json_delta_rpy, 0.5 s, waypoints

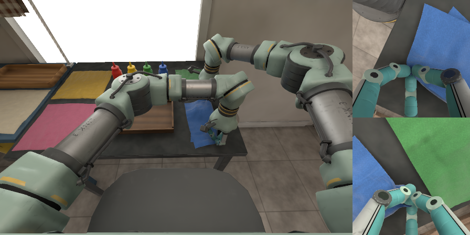R 642 -145 31, 9 -1 -100, 51 -86 5, 10, tips 0 -1 146, -13 1 140, -20 13 145. L 405 -162 14, -9 3 -100, 47 88 -2, 4, tips 0 10 144, 8 -5 144, -9 -6 143. Base. Head 0 50. Camera 104 -2 509, 64 0 -77, 0 -100 0

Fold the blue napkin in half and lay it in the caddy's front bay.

{"right": {"position": {"x": 0.3, "y": 0.1, "z": 1.4}, "rotation": {"roll": -0.1, "pitch": -0.3, "yaw": -0.5}, "grip": 0.08, "thumb": {"thumb_x": 0.0, "thumb_y": 10.3, "thumb_z": -6.0}, "index": {"index_x": -0.2, "index_y": -9.5, "index_z": -2.8}, "middle": {"middle_x": 6.9, "middle_y": -4.9, "middle_z": -3.4}}, "left": {"position": {"x": 0.8, "y": 3.0, "z": 1.3}, "rotation": {"roll": 0.0, "pitch": -0.7, "yaw": 0.3}, "grip": 0.00, "thumb": {"thumb_x": 0.0, "thumb_y": -3.9, "thumb_z": -1.8}, "index": {"index_x": -5.4, "index_y": 3.9, "index_z": -3.0}, "middle": {"middle_x": 4.8, "middle_y": 3.3, "middle_z": -2.7}}, "base": {"forward": 0.5, "left": 0.0, "turn_left": 0.0}}
